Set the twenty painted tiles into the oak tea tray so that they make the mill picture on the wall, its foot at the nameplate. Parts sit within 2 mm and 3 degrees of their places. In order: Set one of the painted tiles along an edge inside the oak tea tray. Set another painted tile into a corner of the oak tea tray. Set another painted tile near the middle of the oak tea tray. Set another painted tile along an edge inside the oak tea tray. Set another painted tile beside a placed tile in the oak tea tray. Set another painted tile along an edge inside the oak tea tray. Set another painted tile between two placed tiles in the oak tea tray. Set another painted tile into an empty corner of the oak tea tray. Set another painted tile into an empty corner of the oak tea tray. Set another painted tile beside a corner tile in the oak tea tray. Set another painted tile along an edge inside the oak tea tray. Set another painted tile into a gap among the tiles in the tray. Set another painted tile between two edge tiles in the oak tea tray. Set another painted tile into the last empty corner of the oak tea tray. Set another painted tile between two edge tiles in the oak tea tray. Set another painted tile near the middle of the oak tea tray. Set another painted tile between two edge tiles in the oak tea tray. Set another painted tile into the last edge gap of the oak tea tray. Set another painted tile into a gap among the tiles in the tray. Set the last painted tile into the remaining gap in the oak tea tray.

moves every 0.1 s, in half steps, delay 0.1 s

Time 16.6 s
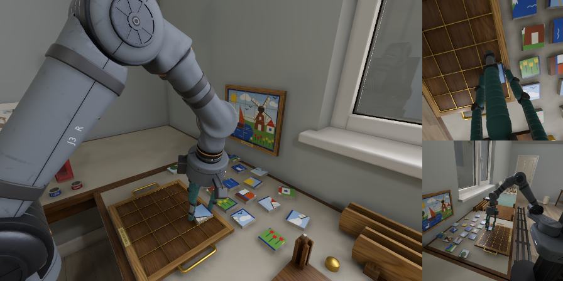C521 R488598371483596523540486590062e469488323

hold
hold
hold
R501484502
R505470504500504500500
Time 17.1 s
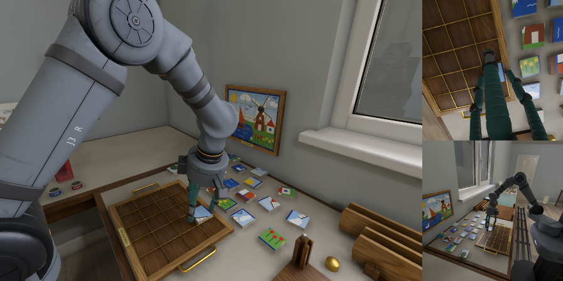C521 R488598370483596523540486590070e469488323

R514468512500512500500
R526474524500522500500
R547482544500536500500
R565488559500552500500
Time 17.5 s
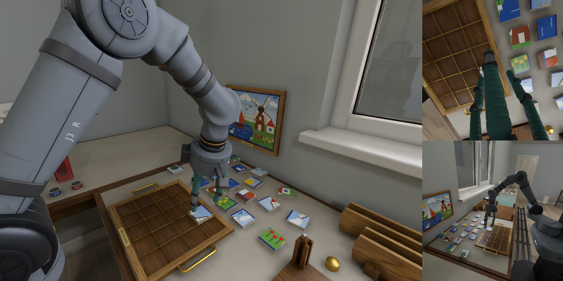C521 R493591374486596525551486585070e468487322

R581494571497564499500
R590496577497572499500
R593500580499574498500
R595502578499576498500
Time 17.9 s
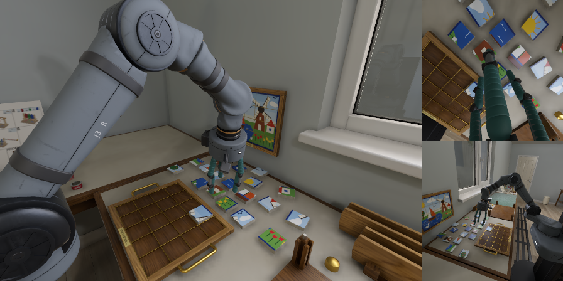C521 R510590389498596527585488551070e473491332

R596504576499576498500
R593506575499574498500
R587510569501568497500
R576516557500560496500
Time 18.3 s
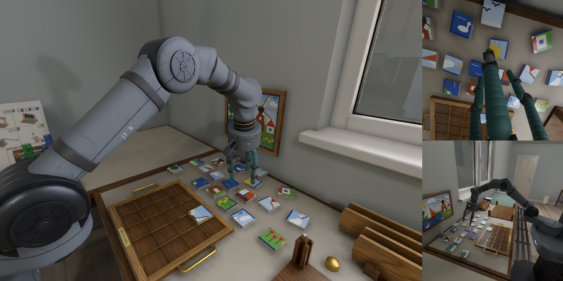C521 R530591405511597522599489499070e479501349

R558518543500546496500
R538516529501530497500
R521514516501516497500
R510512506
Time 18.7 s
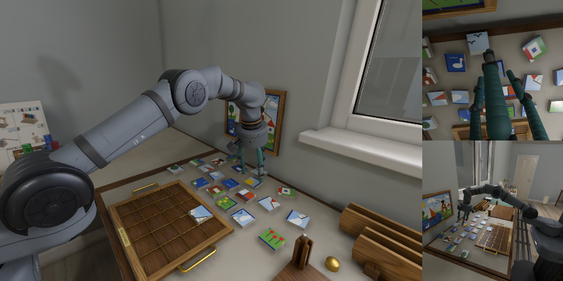C521 R541594413518597517594488470070e483514361

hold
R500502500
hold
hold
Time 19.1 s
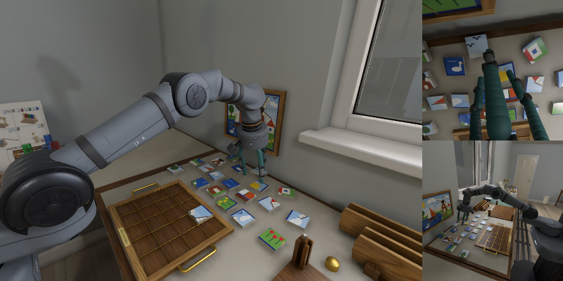C521 R541596413519597517594487469070e483515362

R500490500
R502480499
R503480494498498501500
R507488489
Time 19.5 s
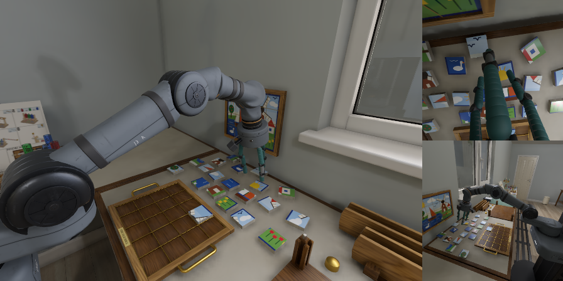C521 R542594413520596518594487469070e483514362

R516498479499498503500
R519506473499496503500
R518512475499496503500
R511514484498498501500
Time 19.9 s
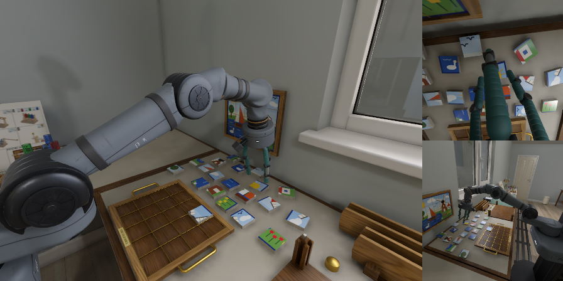C521 R545593408517597517595488471070e485516360

R505514492498498501500
R501514497
hold
hold
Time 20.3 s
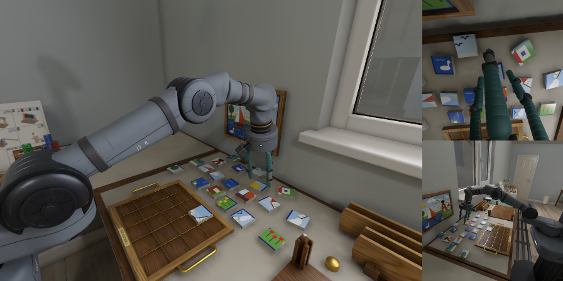C521 R546596407516597516596489473070e487518359

hold
R500514500
R500526500
R499526498
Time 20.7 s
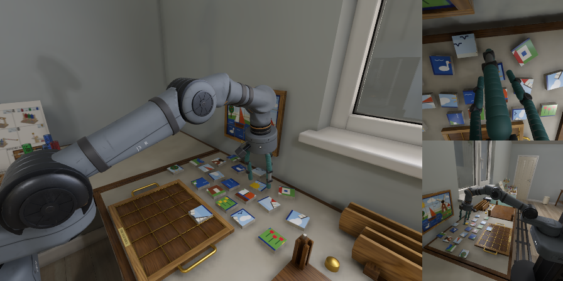C521 R546597407516597516595489473070e487518359

R499518498500500500487
hold
R501502502
hold
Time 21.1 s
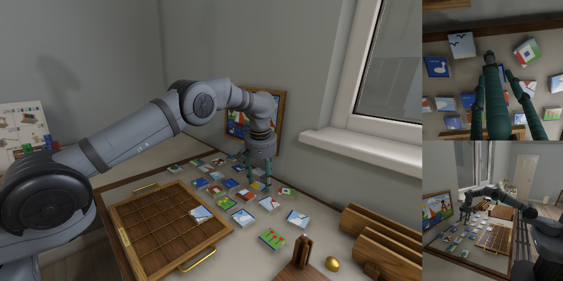C521 R546601407516597516596489473063e488519359

hold
hold
R500480500500500500495
R496460500502498499500
R478454499501490497500
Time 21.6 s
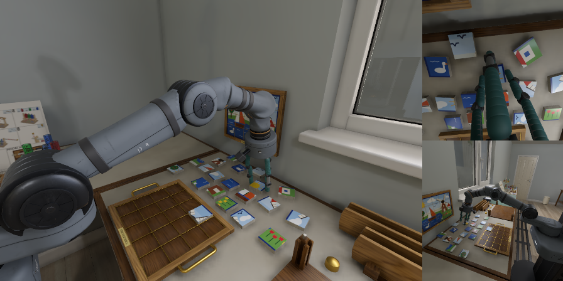C521 R546600407516597516595489473061e487519359

R456462500499478498500
R424472501500462500500e467440471
R397482498501448502500
R374488495503438501500
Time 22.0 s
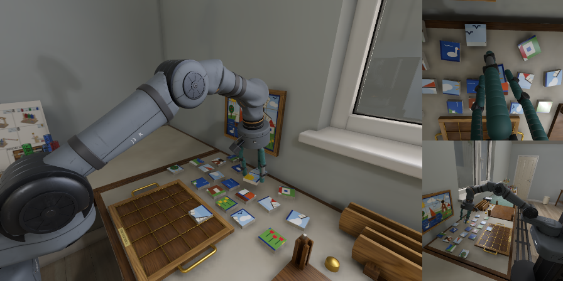C521 R536592407515597519599487489061e482507355

R358494496503430501500
R353498494501428502500
R353500494502426503500
R352502493502426503500
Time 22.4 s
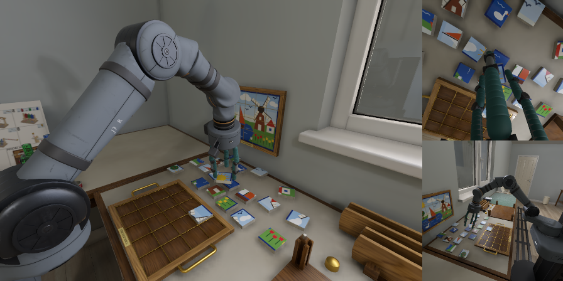C521 R508590407505596526592486537061e470494346

R355504490502428503500
R367506491502432503500
R384508492502440503500
R413512494500456504500
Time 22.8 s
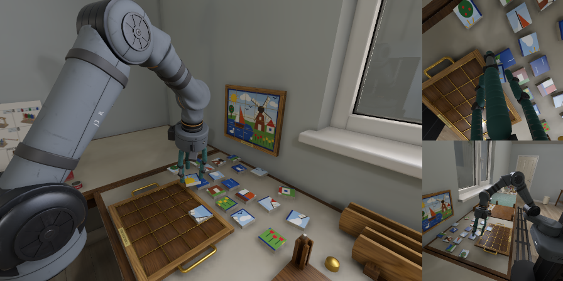C521 R477591405490596527561485578061e460488342

R442512497499470503500
R469510499499484503500
R488508500501494502500
hold
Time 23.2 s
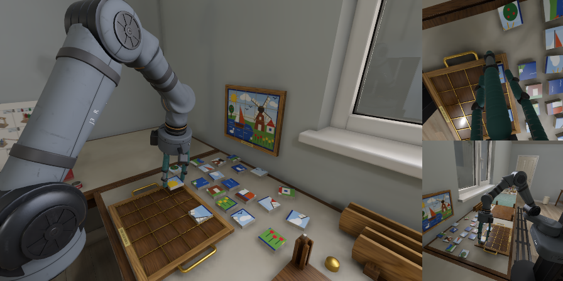C521 R463593404482596523540485590061e456488343

hold
hold
R501510502
R504518502
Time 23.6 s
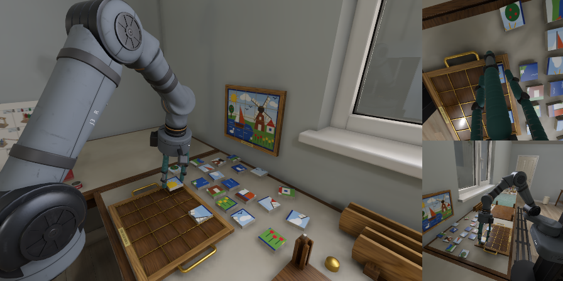C521 R463594404482595524540485590061e456488343

R504520502
R502514499
R501508497
R502504496502500499510
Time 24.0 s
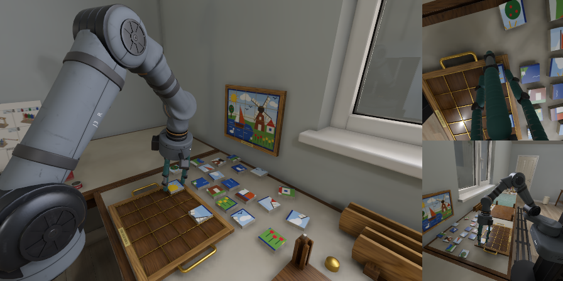C521 R463597404482595524540485590061e457490345

R502502496500500500509
R502502499
hold
hold
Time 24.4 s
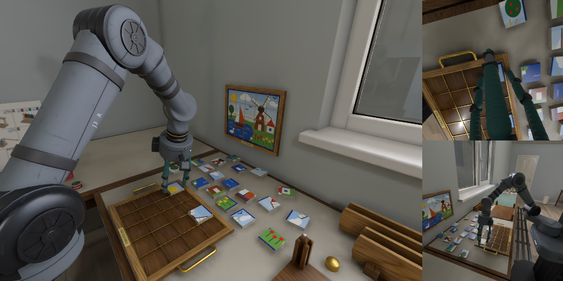C521 R464598403482595524540485590070e458490345

hold
R500484500
R502470503
R505468516
